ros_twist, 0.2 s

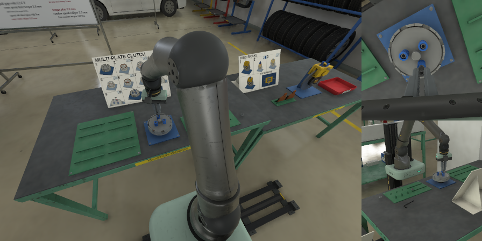R 526 67 116, 0 0 -100, 36 93 0, 8. Base. Camera 6 124 625, 62 -22 -75, -34 -94 0

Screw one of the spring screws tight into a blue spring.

twist: {linear: {x: 0.000, y: 0.000, z: -0.015}, angular: {x: 0.00, y: 0.00, z: 0.00}}
gripper: {position: 0.000}
cmd_vel: {linear: {x: 0.000, y: 0.000}, angular: {z: 0.00}}
